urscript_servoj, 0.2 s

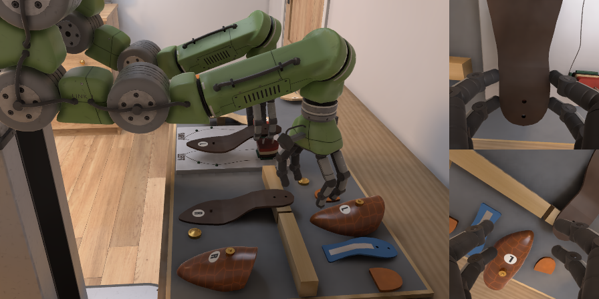R joints 0 -14 88 35 127 139 1, 512 -199 125, 0 0 -100, -58 81 0, 69, tips 19 -43 147, 18 43 147, -18 43 147, -18 -43 146. L joints -12 -23 75 62 56 -145 -16, 467 117 96, 4 1 -100, -8 100 1, 53, tips 19 34 146, 18 -34 146, -18 -36 146, -18 37 146. Torso joints 704. Base. Camera 300 -845 565, 7 87 -48, 100 -7 1
servoj([0.0044, -0.2501, 1.5364, 0.6080, 2.2123, 2.4289, 0.0133]) # right
rq_move(115) # right
set_thumb([0.019, -0.043, 0.147]) # right
set_index([0.018, 0.043, 0.147]) # right
set_middle([-0.018, 0.043, 0.147]) # right
set_ring([-0.018, -0.043, 0.146]) # right
servoj([-0.2160, -0.3966, 1.3003, 1.0789, 0.9814, -2.5223, -0.2798]) # left
rq_move(149) # left
set_thumb([0.019, 0.034, 0.146]) # left
set_index([0.018, -0.034, 0.146]) # left
set_middle([-0.018, -0.036, 0.146]) # left
set_ring([-0.018, 0.037, 0.146]) # left
set_torso([0.704])
set_base([0.000, 0.000, 0.0000])

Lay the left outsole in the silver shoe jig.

servoj([0.0047, -0.2478, 1.5319, 0.6086, 2.2145, 2.4254, 0.0154]) # right
servoj([-0.2353, -0.4041, 1.2622, 1.1138, 0.9697, -2.4923, -0.3440]) # left
rq_move(179) # left
set_thumb([0.019, 0.021, 0.144]) # left
set_index([0.018, -0.015, 0.142]) # left
set_middle([-0.018, -0.016, 0.142]) # left
set_ring([-0.018, 0.016, 0.142]) # left
set_base([0.000, 0.000, -0.0001])
